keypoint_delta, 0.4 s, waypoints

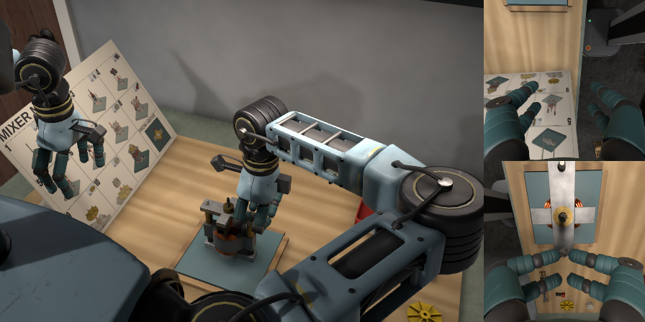R 23 636 596, 0 100 0, 40 0 92, 9, tips 19 -12 108, 19 13 108, -19 11 108, -19 -11 107. L -314 565 653, 1 100 0, -39 1 -92, 74, tips 18 45 131, 19 -45 131, -19 -45 131, -19 45 131. Base. Camera 780, -1 64 77, 100 1 0

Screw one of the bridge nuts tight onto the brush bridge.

R499500516528500501476500499t500499501i500500501m500501500r500499501 L500501501498499495502499504t500500500i500500500m500500500 B500500500
